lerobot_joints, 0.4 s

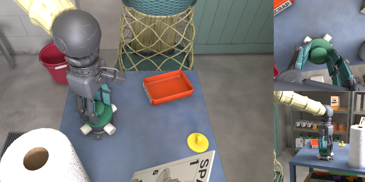R joints 121 44 49 105 108 68 -14, 739 -243 79, 0 0 -100, 90 -44 0, 57. Torso joints 416. Camera 1082 -141 555, -64 1 -77, 3 100 0
{"j1.pos": 121.1, "j2.pos": 43.9, "j3.pos": 49.4, "j4.pos": 104.8, "j5.pos": 107.9, "j6.pos": 68.2, "j7.pos": -14.4, "grip.pos": 51, "t1.pos": 416.3}

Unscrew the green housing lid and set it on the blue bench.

{"j1.pos": 124.0, "j2.pos": 41.9, "j3.pos": 44.9, "j4.pos": 104.6, "j5.pos": 111.2, "j6.pos": 65.2, "j7.pos": 32.0, "grip.pos": 51, "t1.pos": 416.1}
